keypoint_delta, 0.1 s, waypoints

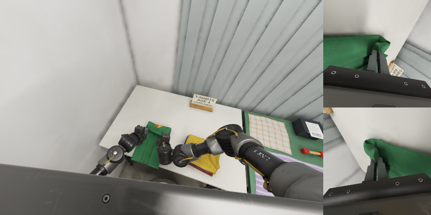R 17 763 332, 0 65 76, -18 75 -64, 6. L -104 764 370, 33 66 67, 18 -74 65, 5. Base. Head 6 54. Camera 822, 0 81 59, 100 0 0

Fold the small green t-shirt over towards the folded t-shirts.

R501501504498506497500499502 L501502505499504497501497502 B501500500 E496500
